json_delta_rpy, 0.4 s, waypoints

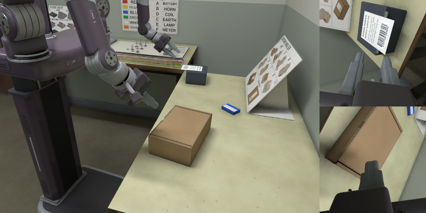R 462 -135 187, 40 54 -74, 45 59 67, 0. L 327 537 142, 81 10 -57, -57 -8 -82, 30. Base. Camera 715 -749 549, -31 82 -49, 93 36 1

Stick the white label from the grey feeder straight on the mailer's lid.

{"right": {"position": {"x": 2.3, "y": -0.2, "z": -1.2}, "rotation": {"roll": 0.0, "pitch": 0.1, "yaw": 0.0}}, "left": {"position": {"x": 21.6, "y": -18.0, "z": -54.8}, "rotation": {"roll": 2.9, "pitch": -22.2, "yaw": 0.5}}, "base": {"forward": -0.1, "left": 0.0, "turn_left": 0.0}}
